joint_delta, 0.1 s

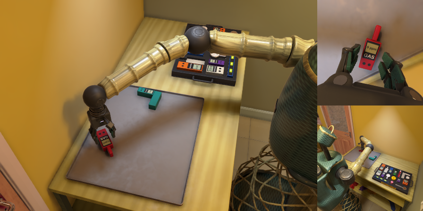R joints 95 -10 76 52 104 81 -79, 841 296 867, -1 0 -100, 65 76 0, 62. Torso joints 579. Base. Camera 326 936 1899, 26 -63 -73, -93 -38 0

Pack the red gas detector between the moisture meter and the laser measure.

R497499499498499498499500 B500500500
